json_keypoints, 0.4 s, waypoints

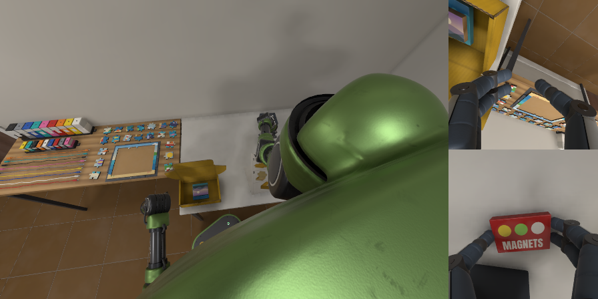R 416 -675 19, 0 0 -100, 29 96 0, 74, tips 0 -48 145, 12 43 146, -12 43 147. L 420 117 142, 38 -20 -90, 16 98 -15, 32, tips 0 25 145, 12 -24 147, -12 -24 146. Base. Camera 87 -42 949, 40 -30 -86, -59 -80 0
{"right": {"points": [416.6, -674.4, 138.7, 402.6, -719.7, 18.7, 430.2, -629.5, 18.6], "thumb": [0.0, -48.1, 145.1], "index": [11.5, 43.2, 146.4], "middle": [-11.5, 43.4, 146.6]}, "left": {"points": [373.5, 141.0, 250.6, 423.8, 142.5, 138.6, 415.6, 92.1, 146.2], "thumb": [0.0, 25.0, 145.4], "index": [11.5, -24.0, 146.7], "middle": [-11.5, -23.5, 146.2]}, "base": [0.0, 0.0, 0.000]}

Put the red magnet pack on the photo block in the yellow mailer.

{"right": {"points": [414.9, -670.4, 176.8, 403.7, -709.0, 56.9, 426.1, -632.6, 56.7], "thumb": [0.0, -36.4, 144.5], "index": [11.5, 32.8, 145.5], "middle": [-11.5, 34.1, 145.7]}, "left": {"points": [373.4, 140.8, 250.3, 424.1, 142.2, 138.5, 415.8, 91.5, 146.1], "thumb": [0.0, 25.1, 145.4], "index": [11.5, -24.1, 146.6], "middle": [-11.5, -23.9, 145.8]}, "base": [-0.2, 0.4, -0.001]}
